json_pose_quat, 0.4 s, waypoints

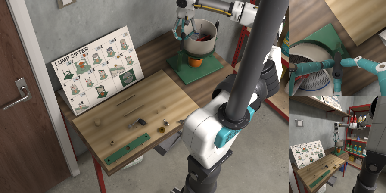R 559 -457 264, 0 -1 -100, 95 30 0, 13, tips 0 -13 199, 12 6 199, -11 6 199. Base. Camera -273 545 1543, 44 -40 -81, -67 -74 0
{"arm": {"position": [0.559, -0.457, 0.264], "rotation": [0.004, 0.590, 0.807, -0.003], "gripper": 0.013, "thumb": [0.000, -0.013, 0.199], "index": [0.012, 0.006, 0.199], "middle": [-0.011, 0.006, 0.199]}, "base": [0.000, 0.000, 0.000]}

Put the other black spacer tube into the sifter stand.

{"arm": {"position": [0.559, -0.457, 0.236], "rotation": [0.006, 0.590, 0.808, -0.002], "gripper": 0.000, "thumb": [0.000, -0.005, 0.197], "index": [0.005, 0.000, 0.196], "middle": [-0.003, 0.000, 0.196]}}
